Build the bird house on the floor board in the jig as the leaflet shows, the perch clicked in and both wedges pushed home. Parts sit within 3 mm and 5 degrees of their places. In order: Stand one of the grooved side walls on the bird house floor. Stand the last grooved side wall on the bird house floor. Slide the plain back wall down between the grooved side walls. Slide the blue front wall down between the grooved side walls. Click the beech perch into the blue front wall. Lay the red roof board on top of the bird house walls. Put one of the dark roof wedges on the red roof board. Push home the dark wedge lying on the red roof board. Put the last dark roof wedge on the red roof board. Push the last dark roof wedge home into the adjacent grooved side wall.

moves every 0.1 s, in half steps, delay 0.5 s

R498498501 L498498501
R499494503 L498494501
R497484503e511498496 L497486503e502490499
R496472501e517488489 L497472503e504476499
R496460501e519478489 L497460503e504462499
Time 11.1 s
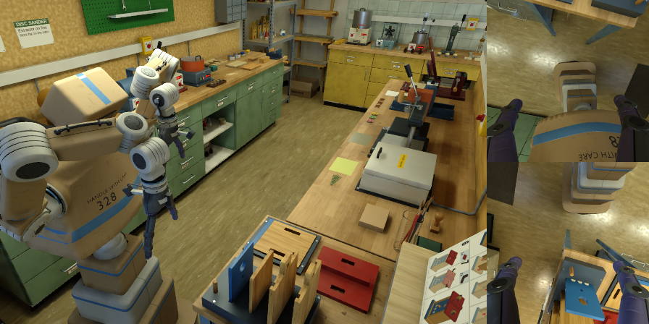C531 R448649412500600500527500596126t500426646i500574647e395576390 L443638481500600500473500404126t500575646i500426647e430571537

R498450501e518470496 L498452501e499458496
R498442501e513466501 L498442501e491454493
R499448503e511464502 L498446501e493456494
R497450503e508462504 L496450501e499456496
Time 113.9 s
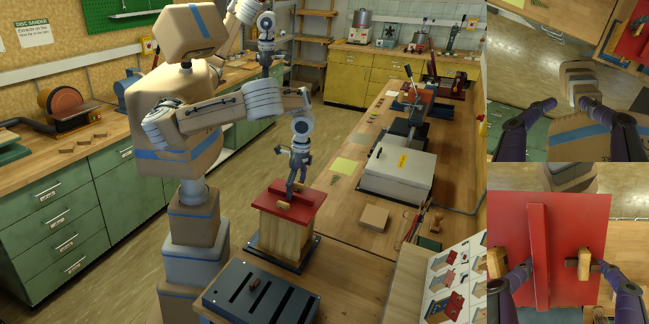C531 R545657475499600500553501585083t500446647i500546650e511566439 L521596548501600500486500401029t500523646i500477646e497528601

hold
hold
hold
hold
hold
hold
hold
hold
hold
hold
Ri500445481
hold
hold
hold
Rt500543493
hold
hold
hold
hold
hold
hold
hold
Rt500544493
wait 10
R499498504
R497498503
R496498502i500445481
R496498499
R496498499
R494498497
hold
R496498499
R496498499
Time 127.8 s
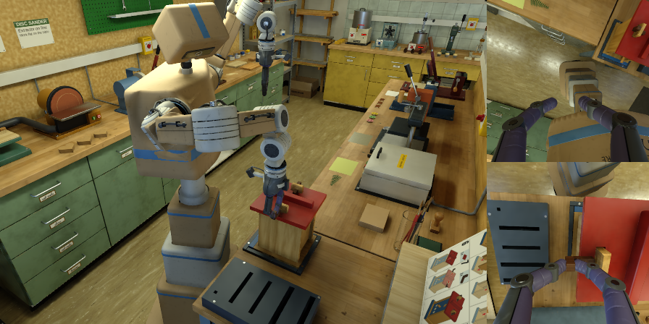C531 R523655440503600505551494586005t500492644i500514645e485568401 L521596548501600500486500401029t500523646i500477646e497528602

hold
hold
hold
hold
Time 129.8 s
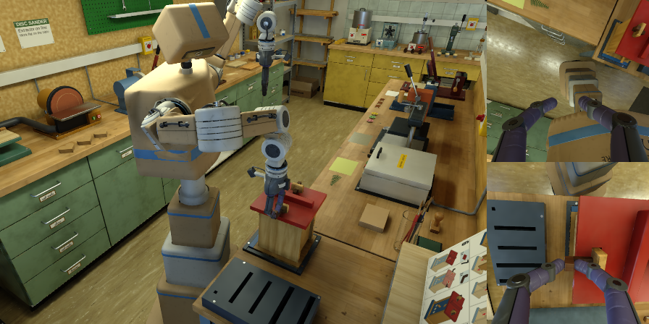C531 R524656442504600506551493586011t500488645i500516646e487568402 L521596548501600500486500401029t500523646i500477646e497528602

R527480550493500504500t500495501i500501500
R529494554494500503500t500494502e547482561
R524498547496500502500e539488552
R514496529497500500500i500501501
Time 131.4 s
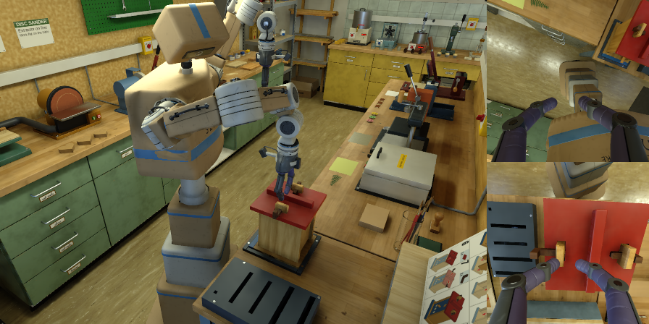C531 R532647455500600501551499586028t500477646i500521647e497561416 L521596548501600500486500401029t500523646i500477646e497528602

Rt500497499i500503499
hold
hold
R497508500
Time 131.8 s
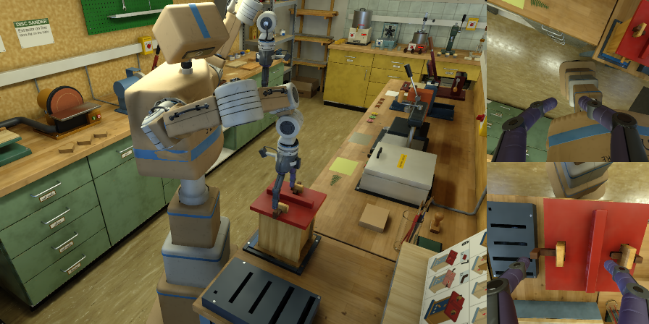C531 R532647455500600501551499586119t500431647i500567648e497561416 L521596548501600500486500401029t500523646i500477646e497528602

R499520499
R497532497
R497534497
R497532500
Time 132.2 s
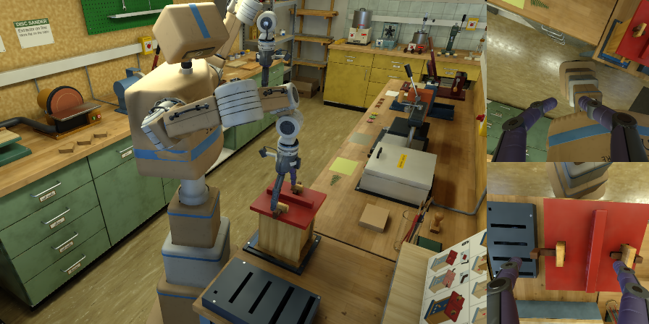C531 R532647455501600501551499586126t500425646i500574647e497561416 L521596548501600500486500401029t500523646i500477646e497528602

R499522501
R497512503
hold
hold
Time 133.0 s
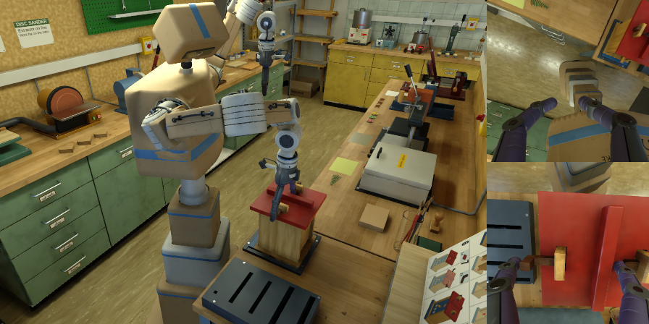C531 R532657454500600501551499586126t500425646i500574646e499566416 L521596548501600500486500401029t500523646i500477646e497528602

Rt500503502i500493503
R499494504t500517505i500469506
R500494506t500535504i500443500
R502498507t500550500i500426490
R502500507t500548499i500430488
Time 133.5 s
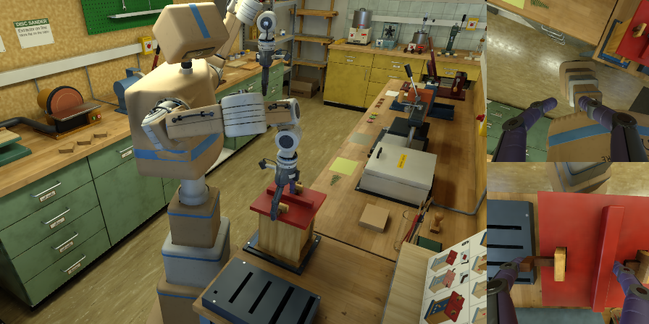C531 R532657454500600501551499586119t500432645i500568646e499567415 L521596548501600500486500401029t500523646i500477646e497528602

R499502504t500543493i500436482
R497500503t500539491i500439480
R497500503
R497500503i500439480
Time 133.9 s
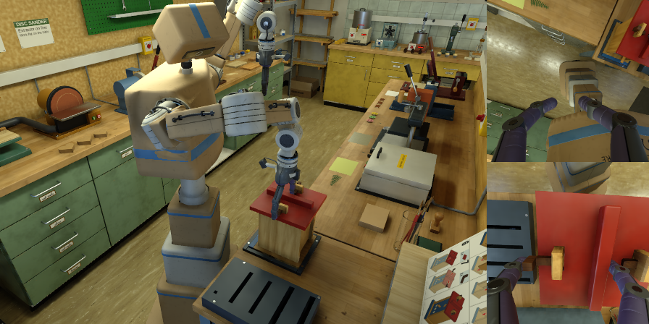C531 R533657455500600501552499586104t500438648i500559649e500566416 L521596548501600500486500401029t500523646i500477646e497528602

R499500501
R499498501
R499498501i500440481
hold
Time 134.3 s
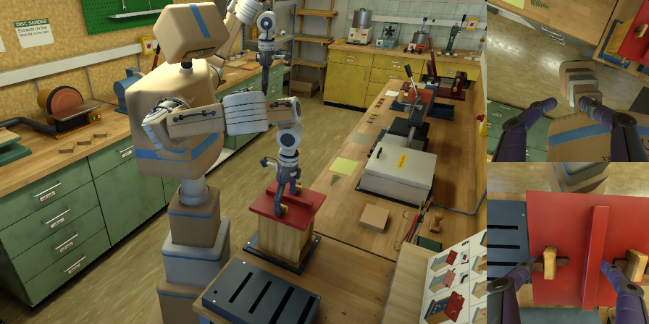C531 R533657456501600502551498586083t500450649i500550650e500566416 L521596549501600499486500401029t500523646i500477646e497528602

hold
hold
hold
hold
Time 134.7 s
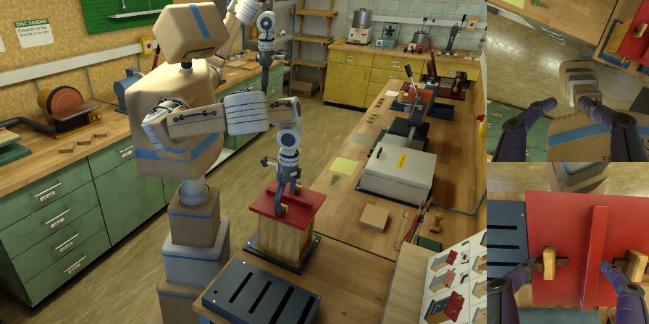C531 R534657457501600502551498586083t500449648i500549649e501567417 L521596549501600500486500401029t500523646i500477646e497528602

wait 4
Rt500524499i500461494
Rt500504500i500493500
Rt500498500i500501500
Rt500496500i500503501
hold
hold
R497490503
R497474503
R497454503t500499500
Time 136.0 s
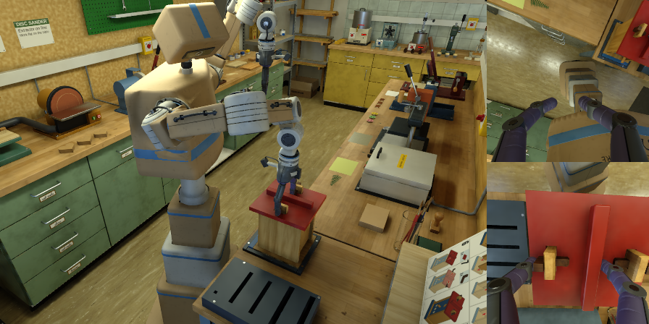C531 R534657457501600502551498586088t500448648i500552649e501567417 L521596548501600500486500401029t500523646i500477646e497528602

R494436503t500495499i500502498e482460508
R486424503i500502497e471442511
R471416508i500504497e464438510
R461420510t500499499e462444506
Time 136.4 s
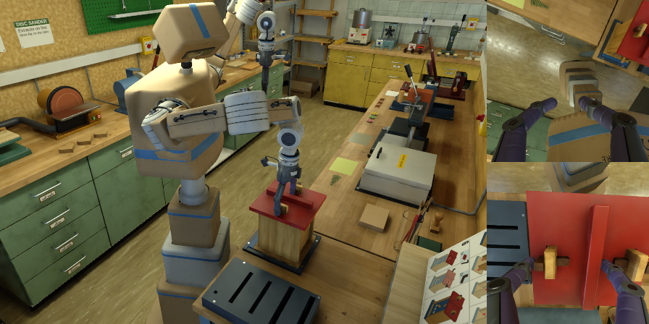C531 R534656457500600501552499586092t500445648i500554650e501566418 L521596548501600500486500401029t500523646i500477646e497528602

R464440510i500503499e466456507
R472462507499500501500i500502499e476468508
R485482505e489484506
hold
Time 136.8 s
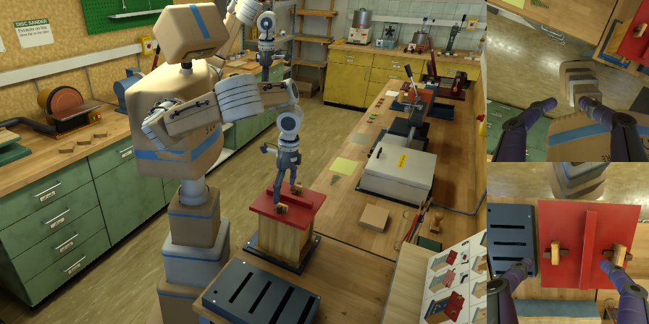C531 R532643457501600501552498586097t500441647i500555648e497558418 L521596548501600500486500401029t500523646i500477646e497528601

hold
hold
hold
hold
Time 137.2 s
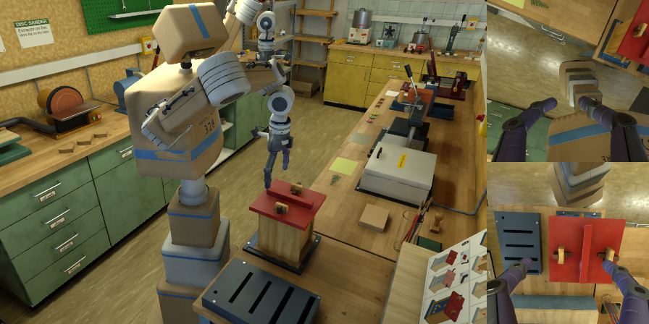C531 R526632459501600501551499586100t500441646i500558647e489548419 L521596548501600500486500401029t500523646i500477646e497528601

R496498502
hold
hold
hold
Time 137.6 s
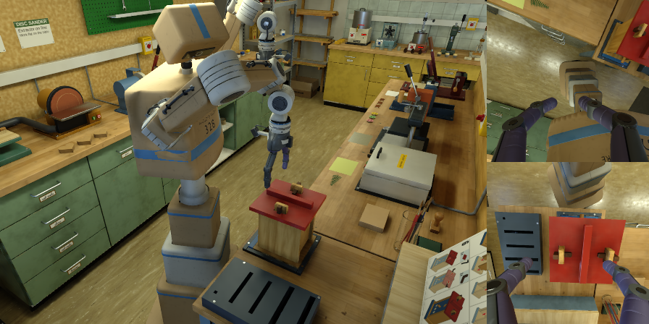C531 R526632458500600501552499586101t500441646i500559646e489548419 L521596548501600500486500401029t500523646i500477646e497528601

hold
hold
hold
hold
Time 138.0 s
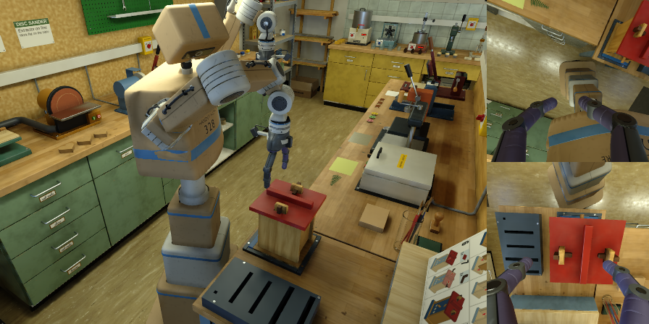C531 R525632458500600501552499586101t500441646i500559646e489548419 L521596548501600500486500401029t500523646i500477646e497528601

hold
hold
hold
hold
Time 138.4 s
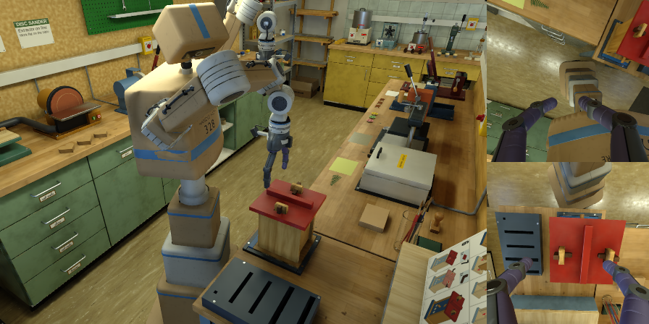C531 R525632458500600501552499586101t500441646i500559646e489548419 L521596548501600500486500401029t500523646i500477646e497528601

done
